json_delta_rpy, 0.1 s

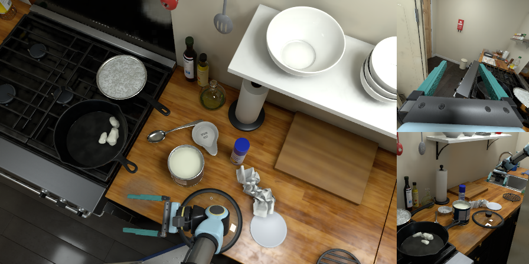R 460 -134 400, 43 90 -8, 90 -42 12, 80. Camera 289 -280 1376, 32 -11 -94, -34 -94 0

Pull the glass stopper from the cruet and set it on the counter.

{"arm": {"position": {"x": 0.4, "y": -0.1, "z": 0.5}, "grip": 0.88}}
